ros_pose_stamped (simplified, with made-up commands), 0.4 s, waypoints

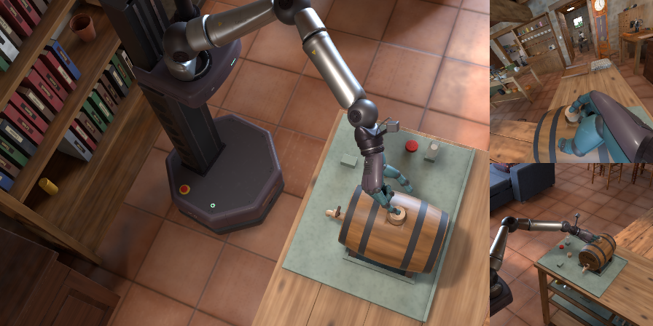R 813 -115 260, 81 -2 -58, -2 -100 1, 35, tips 15 12 125, 19 80 125, 6 43 74, -10 40 66, -21 40 59. Base. Camera 892 -640 1547, -34 29 -90, 84 53 -14
pose: {position: {x: 0.8130, y: -0.1147, z: 0.2597}, orientation: {x: 0.890, y: -0.007, z: 0.456, w: 0.010}}
gripper: {position: 0.0348}
thumb: {thumb_x: 0.0151, thumb_y: 0.0117, thumb_z: 0.1247}
index: {index_x: 0.0189, index_y: 0.0798, index_z: 0.1255}
middle: {middle_x: 0.0060, middle_y: 0.0432, middle_z: 0.0740}
ring: {ring_x: -0.0097, ring_y: 0.0402, ring_z: 0.0659}
little: {little_x: -0.0211, little_y: 0.0396, little_z: 0.0591}
base: {forward: 0.0000, left: 0.0000, turn_left: 0.000}

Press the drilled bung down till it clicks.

pose: {position: {x: 0.8147, y: -0.1136, z: 0.2577}, orientation: {x: 0.889, y: -0.005, z: 0.458, w: 0.012}}
gripper: {position: 0.0356}
thumb: {thumb_x: 0.0143, thumb_y: 0.0122, thumb_z: 0.1247}
index: {index_x: 0.0120, index_y: 0.0828, index_z: 0.1255}
middle: {middle_x: 0.0061, middle_y: 0.0432, middle_z: 0.0741}
ring: {ring_x: -0.0097, ring_y: 0.0403, ring_z: 0.0661}
little: {little_x: -0.0209, little_y: 0.0394, little_z: 0.0575}
base: {forward: -0.0001, left: -0.0001, turn_left: 0.000}
